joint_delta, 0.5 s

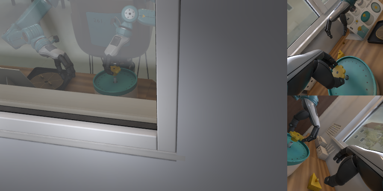R joints 64 35 -43 107 62 -49 -1, 605 -55 184, 31 39 -87, 53 69 50, 60, tips 15 9 125, 21 84 125, 4 84 125. L joints 93 44 -75 128 56 -80 59, 498 101 160, -1 -2 -100, -92 40 0, 42, tips 16 -18 124, 22 -75 125, 4 -75 125. Torso joints 169. Camera 1743 443 960, -79 -14 -59, -15 99 -3

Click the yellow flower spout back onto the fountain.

R500500500499500500500501t500500500i500500500m500500500 L473503486501464517504485t504462487i499524493m500514496
